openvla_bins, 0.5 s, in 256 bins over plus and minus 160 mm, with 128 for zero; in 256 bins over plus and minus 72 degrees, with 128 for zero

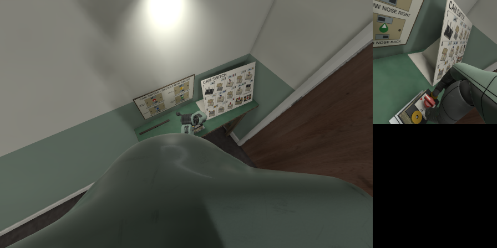R 80 -13 964, 0 44 90, 68 -65 32, 16, tips 19 31 148, 20 81 150, 8 51 86, -14 48 78. Camera 965, 0 -45 -89

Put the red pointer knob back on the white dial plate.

127 128 128 128 140 151 36 128 128 128 128 128 128 127 129 129 128 128 128
